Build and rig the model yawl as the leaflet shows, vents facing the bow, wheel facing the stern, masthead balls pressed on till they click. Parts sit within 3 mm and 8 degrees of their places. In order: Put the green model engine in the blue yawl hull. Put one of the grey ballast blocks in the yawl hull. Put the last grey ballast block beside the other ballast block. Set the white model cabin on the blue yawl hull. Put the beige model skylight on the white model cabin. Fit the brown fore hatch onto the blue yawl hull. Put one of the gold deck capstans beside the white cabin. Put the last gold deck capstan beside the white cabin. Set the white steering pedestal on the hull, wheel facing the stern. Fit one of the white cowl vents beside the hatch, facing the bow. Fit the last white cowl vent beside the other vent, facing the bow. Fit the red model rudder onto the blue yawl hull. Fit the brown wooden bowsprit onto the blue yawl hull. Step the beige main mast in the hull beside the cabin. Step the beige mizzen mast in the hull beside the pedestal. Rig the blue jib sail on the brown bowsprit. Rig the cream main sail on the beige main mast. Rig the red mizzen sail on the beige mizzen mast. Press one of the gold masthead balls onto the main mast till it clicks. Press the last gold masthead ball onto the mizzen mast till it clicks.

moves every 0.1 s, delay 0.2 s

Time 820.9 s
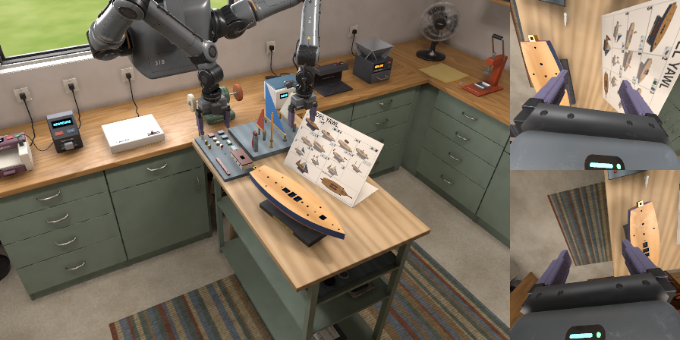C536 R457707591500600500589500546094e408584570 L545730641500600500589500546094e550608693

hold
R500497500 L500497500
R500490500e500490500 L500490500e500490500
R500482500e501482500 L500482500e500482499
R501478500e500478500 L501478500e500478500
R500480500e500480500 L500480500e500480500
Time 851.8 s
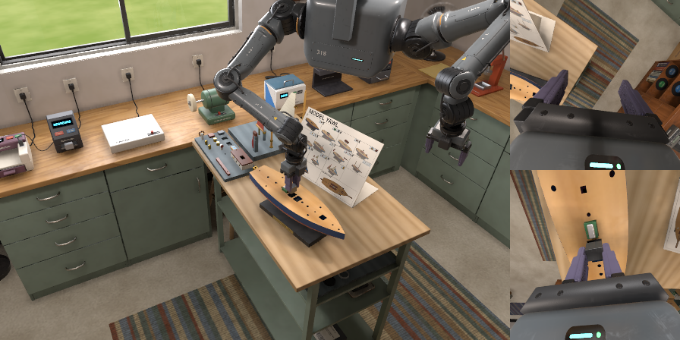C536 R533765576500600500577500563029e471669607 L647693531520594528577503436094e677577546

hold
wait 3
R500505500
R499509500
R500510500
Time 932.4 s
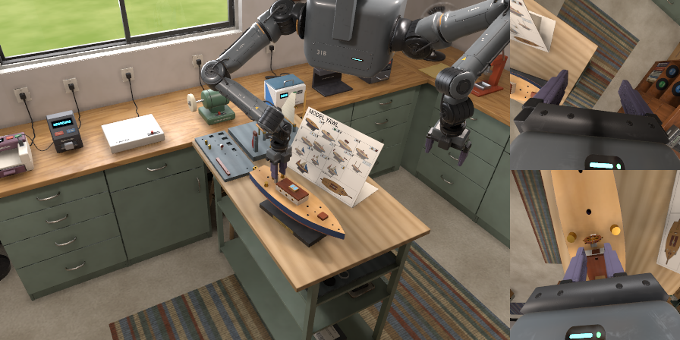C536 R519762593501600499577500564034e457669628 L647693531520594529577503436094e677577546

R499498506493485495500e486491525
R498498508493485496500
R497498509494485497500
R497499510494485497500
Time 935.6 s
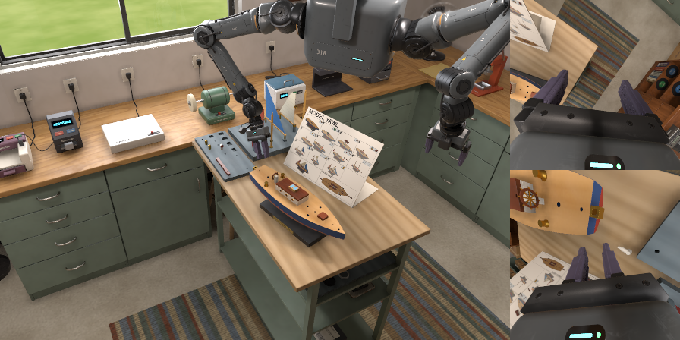C536 R505770635523587456419542541029e446650684 L647693531520594528577503436094e677577546

R496509509493486505500e503505504
R497510510492486505500
R498509508492487504500
R499505505496492503500
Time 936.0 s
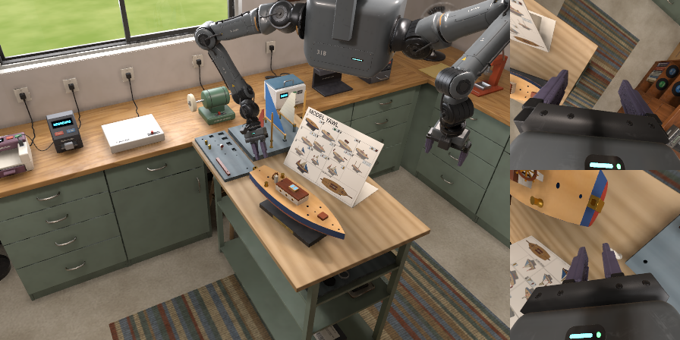C536 R503775640527583452409538515029e448652685 L647693531520594528577503436094e677577546

hold
R500500500500500500500
R500500500
R500501501500499500500
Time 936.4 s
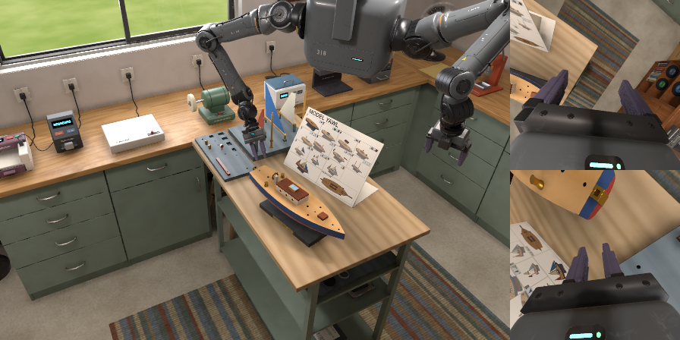C536 R503777642529581449406535501029e448654685 L647693531520594528577503436094e677577546

R499504503497494502500
R498507506493489504500
R498509507491487505500
R498509506491487505500e505509502
R498508506491487505500
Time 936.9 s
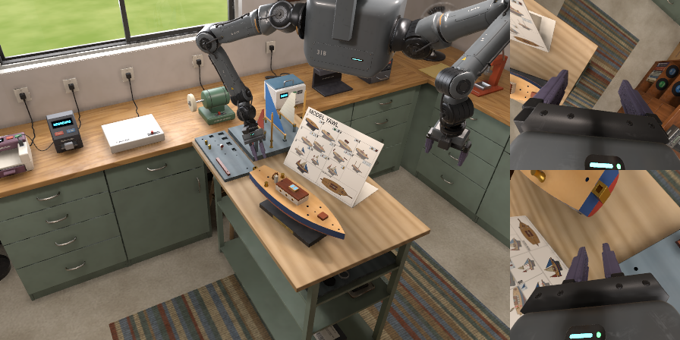C536 R503778643531580448406532494029e449655684 L647693531520594528577503436094e677577546

R498508507491487505500
R498507506490487504500
R498507505490488504500
R499507504490488505500
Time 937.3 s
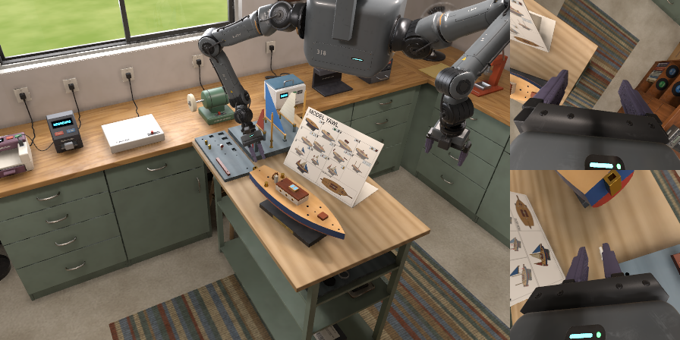C536 R501783646536574444408521468029e451660684 L647693531520594528577503436094e677577546

R499507505490488505500
R498510506490489505500
R497512507491491504500
R498513507495495502500
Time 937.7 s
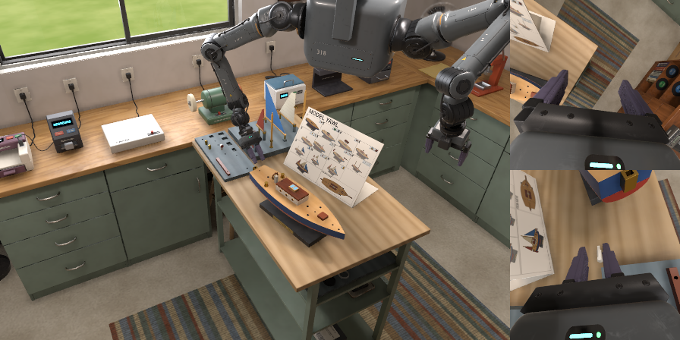C536 R501786648542568440415508449029e453665683 L647693531520594528577503436094e677577546

R497512506
R498508503
R499503501500500500500
hold
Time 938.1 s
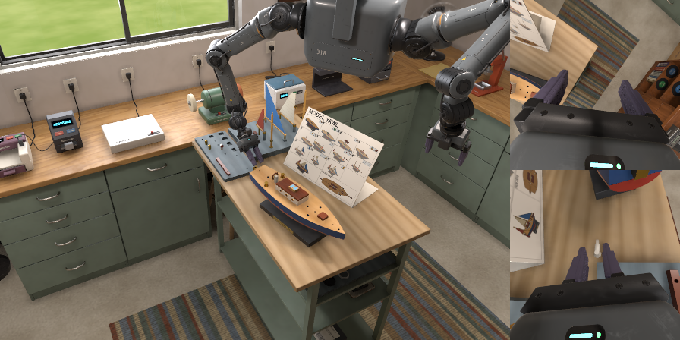C536 R500791651545565439419500441029e457671683 L647693531520594528577503436094e677577546

hold
hold
R502505497
R505511495
R508518491
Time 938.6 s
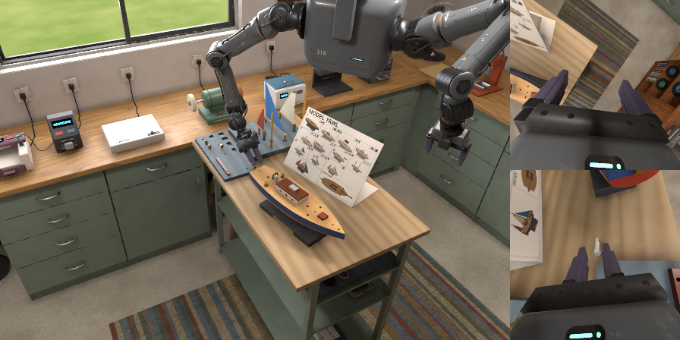C536 R500792652545565438419500441029e458672683 L647693531520594528577503436094e677577546

R509521489
R508517490
R505511494
R501506498
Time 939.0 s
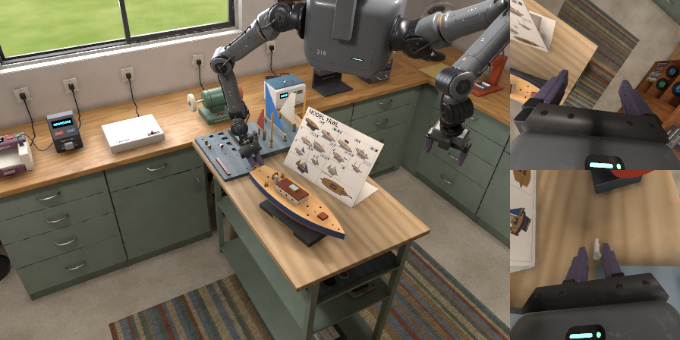C536 R502799648545564438419500441029e462679681 L647693531520594528577503436094e677577546

hold
hold
R499499500500500500497
hold
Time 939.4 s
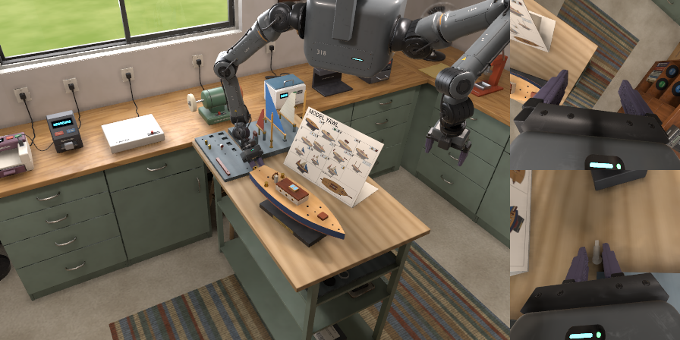C536 R504802646545564438419500441029e465682680 L647693531520594528577503436094e677577546

R500500500
hold
hold
R500500500500500500497
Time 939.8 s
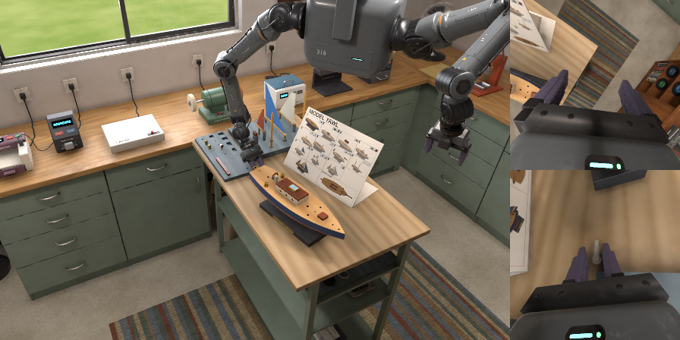C536 R504802646545564438419500441029e465682680 L647693531520594528577503436094e677577546

hold
R500500500500500500497
hold
R500500500500500500497
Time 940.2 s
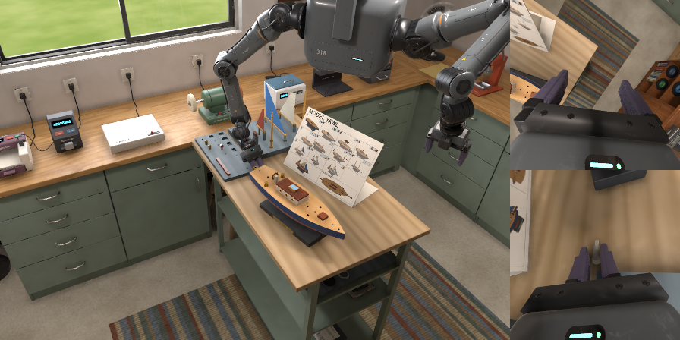C536 R504802646545564438419500441020e465682680 L647693531520594528577503436094e677577546

hold
R500500500500500500497
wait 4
R500494500
R500486500
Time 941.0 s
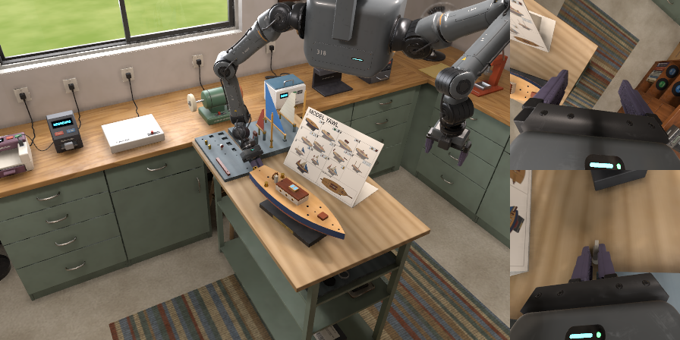C536 R504802646545564438419500441016e465682680 L647693531520594528577503436094e677577546

R499475500
R501466499
R506463495500501499500
R511466491502503497500
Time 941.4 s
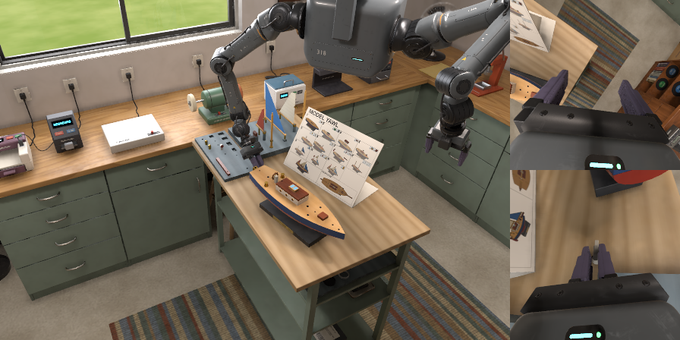C536 R504796646545565438419500441016e460676680 L647693531520594529577503436094e677577546

R512477489504507494500
R511488490505510491500
R511494491506512489500
R511494490506512490500
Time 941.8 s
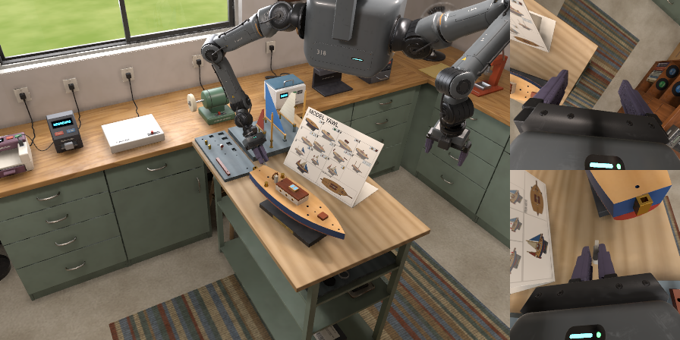C536 R507782643544565438416505446016e453665682 L647693531520594529577503436094e677577546

R512493490506511490500
R513493489507512490500
R512493488507512490500e499501497
R513492488506511490500
